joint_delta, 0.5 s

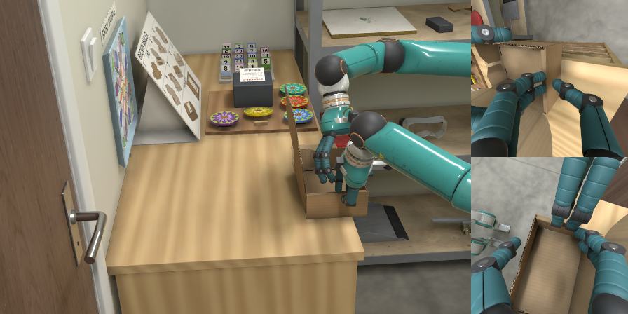R joints 118 42 -63 74 111 -77 35, 577 57 88, -10 53 -84, 94 34 10, 88, tips 0 -55 146, 12 45 148, -12 54 147. L joints 108 66 -59 90 107 -76 -43, 591 114 73, 7 -48 -87, 3 88 -48, 9, tips 0 13 145, 12 -14 147, -12 -12 147. Torso joints 315. Base. Camera 820 1253 801, 0 -88 -48, -100 2 -4

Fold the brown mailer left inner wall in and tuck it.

R422658599678492591313503t500500500i500508499m500500500 L506497497498494491505495t500499500i500508499m500503499 T498 B500500500
